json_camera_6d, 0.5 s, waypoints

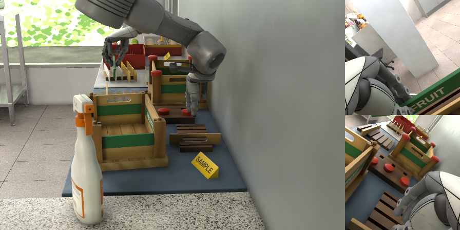R 61 -16 1340, -2 91 40, -6 -40 91, 13, tips 16 36 134, 26 65 136, 7 65 135, -11 44 71. L -216 -195 1710, -16 94 31, 97 10 20, 2, tips 17 -41 134, 26 -59 135, 6 -60 134, -11 -45 61. Base. Camera 1336, 1 -94 -33
{"right": {"position": [0.061, -0.016, 1.340], "rotation": [-0.998, 0.002, -0.065, -0.060, -0.404, 0.913], "gripper": 0.013, "thumb": [0.016, 0.036, 0.134], "index": [0.026, 0.065, 0.136], "middle": [0.007, 0.065, 0.135], "ring": [-0.011, 0.044, 0.071]}, "left": {"position": [-0.216, -0.195, 1.710], "rotation": [-0.159, -0.330, 0.930, 0.974, 0.104, 0.203], "gripper": 0.002, "thumb": [0.017, -0.041, 0.134], "index": [0.026, -0.059, 0.135], "middle": [0.006, -0.060, 0.134], "ring": [-0.011, -0.045, 0.061]}, "base": [0.000, 0.000, 0.000]}

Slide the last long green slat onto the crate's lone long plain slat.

{"right": {"position": [0.067, 0.015, 1.348], "rotation": [-0.999, 0.007, -0.053, -0.051, -0.396, 0.917], "gripper": 0.013, "thumb": [0.016, 0.036, 0.134], "index": [0.026, 0.064, 0.136], "middle": [0.007, 0.065, 0.135], "ring": [-0.011, 0.044, 0.071]}, "left": {"position": [-0.208, -0.167, 1.586], "rotation": [-0.173, -0.328, 0.929, 0.972, 0.092, 0.214], "gripper": 0.001, "thumb": [0.019, -0.057, 0.127], "index": [0.024, -0.050, 0.132], "middle": [0.006, -0.052, 0.131], "ring": [-0.011, -0.046, 0.061]}, "base": [0.000, 0.000, 0.000]}
